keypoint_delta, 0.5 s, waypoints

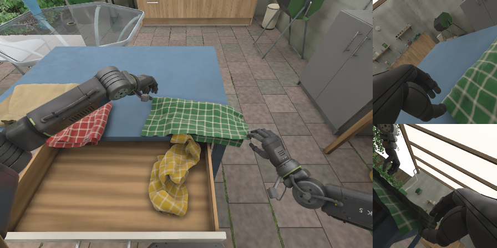R 218 456 309, -37 56 74, -25 -83 50, 22, tips 13 22 104, 17 57 105, 3 57 106, -10 57 102, -23 59 91. L -131 409 491, 11 96 25, -36 27 -89, 18, tips 13 -24 104, 18 -55 105, 3 -55 105, -10 -55 102, -23 -56 91. Base. Head 0 50. Camera 1263, 0 77 64, 100 0 0

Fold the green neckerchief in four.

R500500500499496502501504498t500500500i500500500m500500500r500500500l500500500 L517542526486502465490510476t500500500i499500500m500500500 B500500500 E499500
